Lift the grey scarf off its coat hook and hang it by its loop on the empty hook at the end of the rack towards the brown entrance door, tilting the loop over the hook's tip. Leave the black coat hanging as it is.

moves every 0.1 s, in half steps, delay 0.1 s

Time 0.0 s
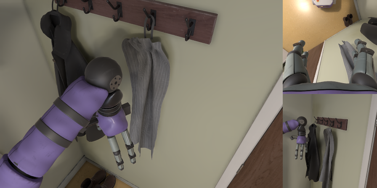C546 R479636334500600500450500587126t518426647i518574647m482574647r482426647e431614279

hold
Rt500498499i500503499m500503499r500497499
Rt500490495i500510495m500510495r500490495
Rt500481488i500520489m500520489r500480489
Rt500477483i500524484m500524484r500476484
Rt500482485i500520486m500520486r500480486
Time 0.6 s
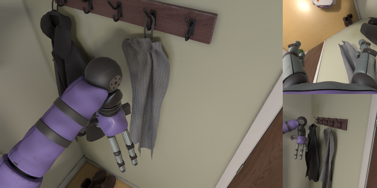C546 R479636334500600500450500587126t518409636i518591638m482591638r482409638e431614279

hold
hold
hold
R500498500
R501492506507498493500
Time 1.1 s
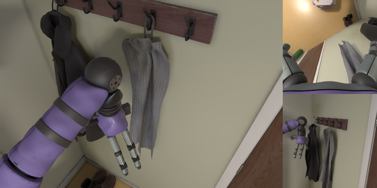C546 R479636334500600500450500587126t518399627i518602629m482602629r482398629e431614279

R503486512514496485500
R502478516520494480500
R505474523525494477500
R505474525527494475500
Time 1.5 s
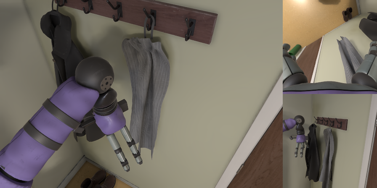C546 R480633337511599512447496585126t518399627i518602629m482602629r482398629e424612275

R503474525527492473500
R505474523527492473500
R505472523527494473500
R505474525527494473500
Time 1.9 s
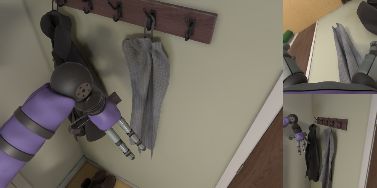C546 R482627343530590533441490580126t518399627i518602629m482602629r482398629e413610268

R505474525527494473500
R505474525527492473500
R505474523527492473500
R505476523527494475500
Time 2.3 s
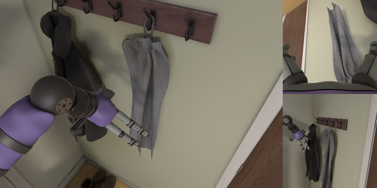C546 R484621349544574551434488574126t518399627i518602629m482602629r482398629e403610262

R505476525527494475500
R507476525527492473500
R507474525527492473500
R507474527527494473500
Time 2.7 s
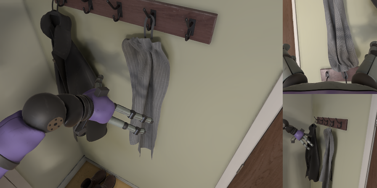C546 R485616355553555565429487569126t518399627i518602629m482602629r482398629e398611259

R507476527527494473500
R507476525527492473500
R507476523527492475500
R508480521523494478500
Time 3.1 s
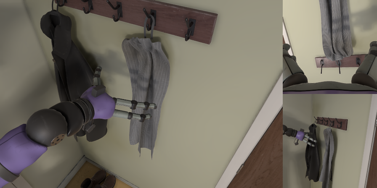C546 R488609362557525578422489561126t518399627i518602629m482602629r482398629e397611253

R506484519518496482500
R504484517518496484500
R505486513516496486500
R505488513514496487500
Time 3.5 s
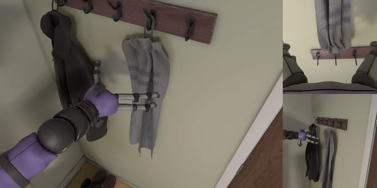C546 R489604366557506582418491557126t518399627i518602629m482602629r482398629e404611248

R503490512512496487500
R503490512512498487500
R502488514514498487500
R504484521518494484500
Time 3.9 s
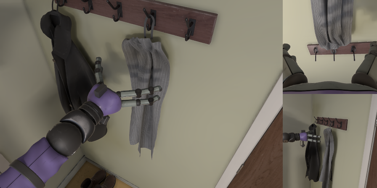C546 R490602368555494583417494555126t518399627i518602629m482602629r482398629e413612244

R505482523523494478500e564506503
R505484523520494480500e547504513
R500486520516494484500
R503490510511496491500
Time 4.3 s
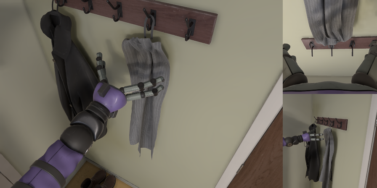C546 R491598373549473583414499550126t518399627i518602629m482602629r482398629e427613245

R502496502504498496500
R498498500
hold
R500500502
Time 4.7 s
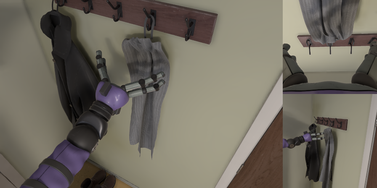C546 R491597374547469583413500549126t518399627i518602629m482602629r482398629e429613246

R505498513
R513498524
R520498539
R525496545
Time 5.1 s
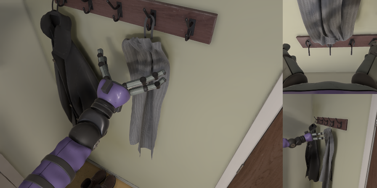C546 R493596377547469583413500549126t518399627i518602629m482602629r482398629e428612252

R523496545
R520496539e498498550
R518494532e518504534
R518496532e535508524
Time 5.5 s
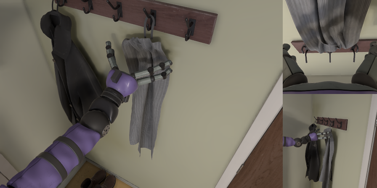C546 R498595387547469583413500549126t518399627i518602629m482602629r482398629e429612263

R518498532
R515500528
R510500519
R503500508
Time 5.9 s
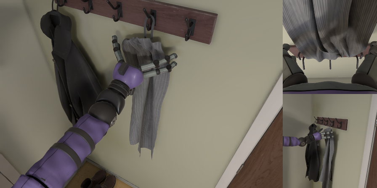C546 R502595393547469583413500549126t518399627i518602629m482602629r482398629e436614267

hold
hold
hold
Rt500503502i500496502m500496502r500504502
Rt500505504i500494503m500494503r500506503
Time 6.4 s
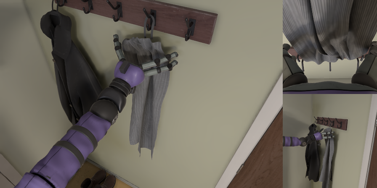C546 R502595394547469583413500549126t518399627i518601629m482601629r482399629e437614267

Rt500505504i500495503m500495503r500505503
Rt500505504i500494503m500494503r500506503
R500498500t500505504i500495503m500495503r500505503
Rt500504503i500495503m500495503r500505503
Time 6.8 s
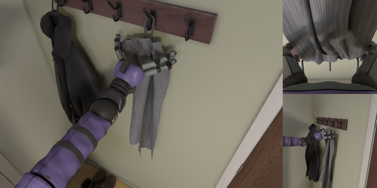C546 R502595394547469583413500549126t518406632i518593634m482593634r482407634e437614267

Rt500504503i500495504m500495504r500505504
Rt500503503i500495503m500495503r500505503
Rt500503503i500499501m500495504r500505504
Rt500498499m500495504r500505504
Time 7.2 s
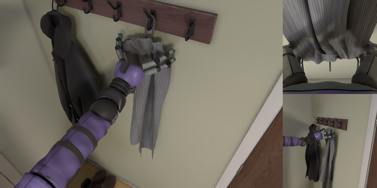C546 R502595394547469583413500549126t518409636i518590636m482588638r482412638e437614267

Rm500496503r500504503
Rm500494504r500506504
Rm500494504r500506504
Rm500494504r500503502
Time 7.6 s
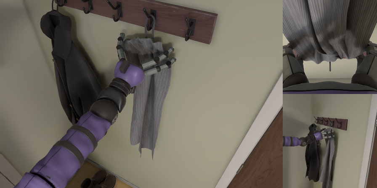C546 R502595394547469583413500549126t518407634i518591636m482582642r482417642e437614267

Ri500499500m500494503r500500499
Rm500493503r500500499
Rm500494502
Rr500499500
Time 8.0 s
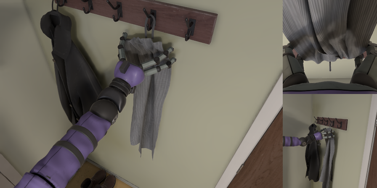C546 R502595394547469583413500549126t518407634i518590636m482575646r482417641e437614267

Ri500501500m500496501r500499500
Ri500501500m500493501
hold
Rt500502502i500498501m500498501r500503501
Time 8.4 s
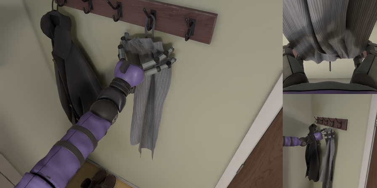C546 R502595394547469583413500549126t518407634i518591636m482569647r482416641e437614267

Rt500512507i500482509m500482505r500520508
Rt500523510i500465512m500463504r500538510
Rt500529511i500456512m500450501r500548509
Rm500455500
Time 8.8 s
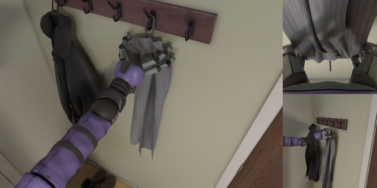C546 R502595394547469583413500549126t518413638i518581640m482561649r482424644e437614267

Rt500527510m500458501
Ri500463510
hold
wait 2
R497498494492500503500
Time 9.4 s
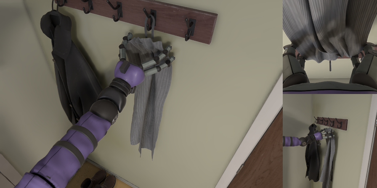C546 R502595394547469583413500549126t518413638i518581639m482561649r482425644e437614267

R491496487485500508500
R486490480476500513500
R486488478470500515500
R485486476470500517500
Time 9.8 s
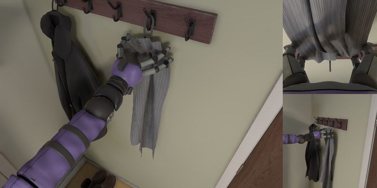C546 R500594391549484586413500549126t518413638i518581639m482561649r482425644e428612265

R487482476470500519500
R486480478468500518500
R486480478470500517500
R486482480474500513500
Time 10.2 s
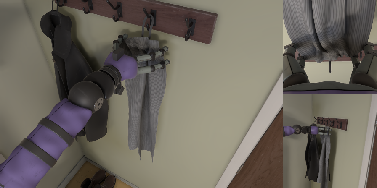C546 R497591386549511586413500549126t518413638i518581639m482561649r482425644e425611265

R490482483479500510500
R492482485487500507500
R492480485494500503500
R492476483498500502500
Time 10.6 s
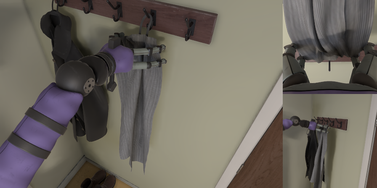C546 R495588382548525584413500549126t518413638i518582639m482561649r482425644e427612267

R492472485
R492468485
R490466483t501526509i499464510r499541507
R488466479
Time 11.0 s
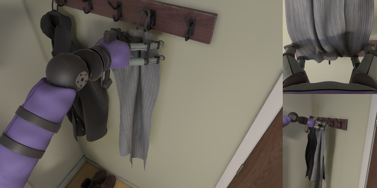C546 R493582379548526584413500549126t518413638i518582639m482561649r482425644e427612267

R488466479
R494472479
R505478478
R521484474m499458500r499541507
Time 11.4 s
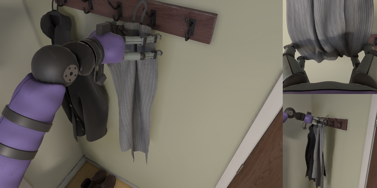C546 R492575374548526584413500549126t518413638i518582639m482561649r482425644e428612267

R540492470
R560496465
R571500462
R575502462e545512495
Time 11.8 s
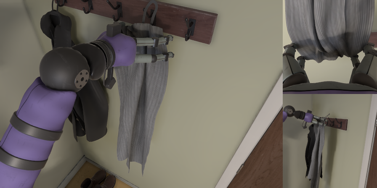C546 R502573367548526584413500549126t519413638i518582639m482561649r482425644e437614266

R566502465e540512499
R551506476e534514498
R538510486e526512499
R521506494e512506499
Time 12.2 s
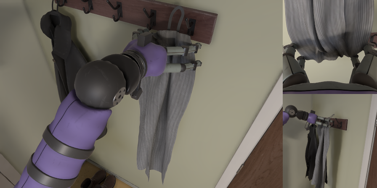C546 R515575361547526584413500549126t519413638i518582639m482560649r482425644e445617265

hold
hold
hold
hold
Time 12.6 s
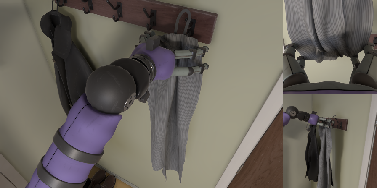C546 R517575360548526584413500549126t519413638i518582639m482560649r482425644e445617265

hold
hold
R498496498
hold
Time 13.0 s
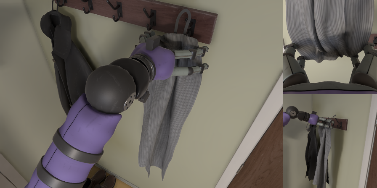C546 R517575360548526584413500549126t519413638i518582639m482560649r482425644e445617265

hold
hold
R504506504i500465510m499457500
R507512509
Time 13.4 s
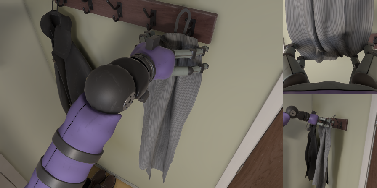C546 R517575360548526584413500549126t519413638i518582639m482560649r482425644e445617265

R509516513
R507520513
R509526513
R509530513
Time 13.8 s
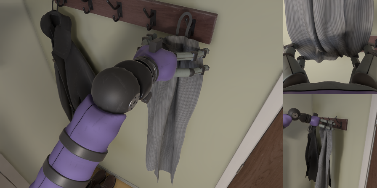C546 R519579363548526584413500549126t519413638i518582639m482560649r482425644e446617264

R508530515
R508528515
R508526515502500500500
R511522513504500498500
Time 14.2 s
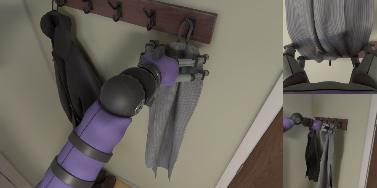C546 R521586367548526584413500549126t519413638i518582639m482560649r482425644e446617262

R510520515511500493500
R510520517517500490500
R512518519524500487500
R512518521530500483500
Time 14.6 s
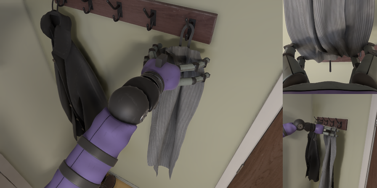C546 R523590370549517586413500549126t519413638i518582639m482560649r482425644e446617259

R512518521532500484500
R512516519530500483500
R512512519528500483500
R510510517526500485500t500525509m500456500r500540507
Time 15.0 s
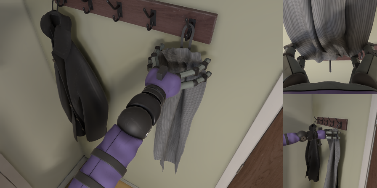C546 R526594375549488586413500549126t518413638i518582639m482560649r482425644e453621253

R509506513519500488500
R505504509513500493500
R502502504508500497500
R500500502
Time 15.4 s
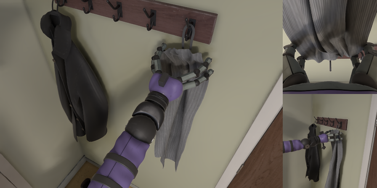C546 R528595378548473584413500549126t518412638i518581640m482560649r482425644e458624253

hold
hold
Rt501514505i500476508m500472502r500526506
Rt500506503i500492504m500489502r500510504
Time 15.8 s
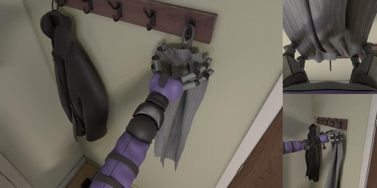C546 R528595378548472584413500549126t518412638i518581640m482560649r482425644e458624254

Rt500500501i500501500m500500501r500500501
Rt500500501m500501501r500500501
Rt500499500i500501499m500501500r500501501
Rt500499500i500501500m500500501r500501502
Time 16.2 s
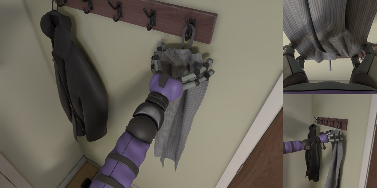C546 R528595378548472584413500549126t518409636i518585638m482564649r482420643e458624254

Rt500497498i500507497m500506499r500497499
Rt500497497i500512494m500522491r500491494
Rt500496496i500515491m500531483r500487490
Rt500494493i500511493m500528484r500483488
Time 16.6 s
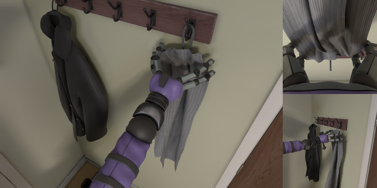C546 R528595378548472584413499549126t518406634i518593634m482576645r482415640e458624254

R498500498t500492492m500521486r500484489
R495500491t500494494r500490493
R488498479t500497498m500505496r500496497e497502475
R479500459e487500456
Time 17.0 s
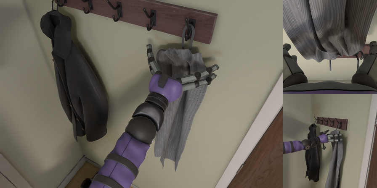C546 R527595377548472584413500549126t518400628i518601629m482602629r482399630e458624251

R470500442t500499499e472496442
R460498431e462496431
R456498424e459500423
R457498422e458504425
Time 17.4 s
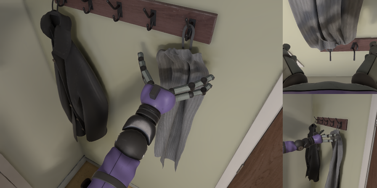C546 R520595364548473583413500550126t518399627i518601629m482602629r482399630e449623236

R462500431e464508431
R470500448e474510449
R480500463e482510464
R490500483e492506483
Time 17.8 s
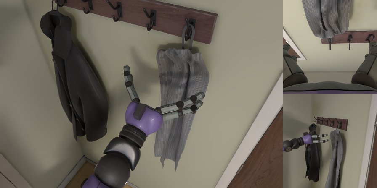C546 R512595350548473583413500550126t518400627i518601629m482602629r482399630e442625225

R498498496e500502496
Re502500500
hold
hold
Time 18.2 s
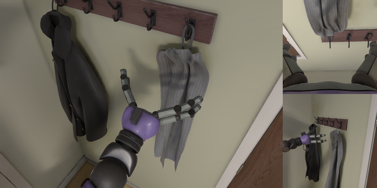C546 R511595349548473584413500549126t518400627i518601629m482602629r482399630e442625224

R500500500
hold
hold
R502500500
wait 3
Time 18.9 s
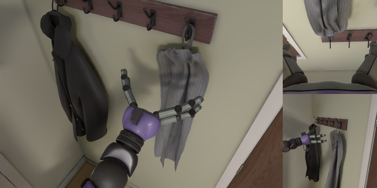C546 R511595349547472584413500549126t518400627i518601629m482602629r482399630e443625224

hold
hold
hold
hold
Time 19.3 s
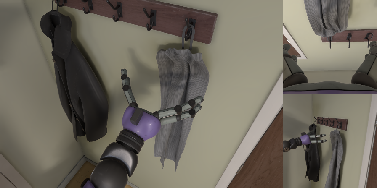C546 R511595349548472584413500549126t518400627i518601629m482602629r482399630e443625224

hold
hold
hold
hold
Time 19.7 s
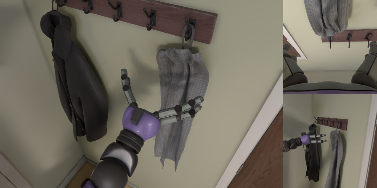C546 R511595349548472584413500549126t518400627i518601629m482602629r482399630e443625224

done
